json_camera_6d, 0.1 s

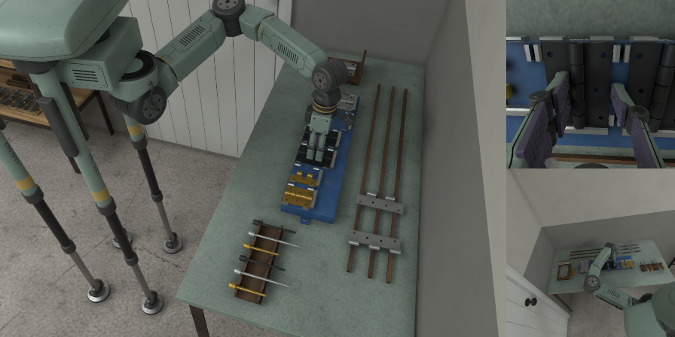R 187 -58 1150, -2 70 71, 31 -67 67, 44. Base. Camera 869, 0 -67 -75
{"arm": {"position": [0.187, -0.058, 1.150], "rotation": [-0.952, -0.229, 0.203, 0.306, -0.672, 0.674], "gripper": 0.044}, "base": [0.000, 0.000, 0.000]}

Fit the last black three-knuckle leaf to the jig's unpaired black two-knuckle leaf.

{"arm": {"position": [0.187, -0.058, 1.151], "rotation": [-0.952, -0.229, 0.203, 0.306, -0.673, 0.674], "gripper": 0.056}, "base": [0.000, 0.000, 0.000]}
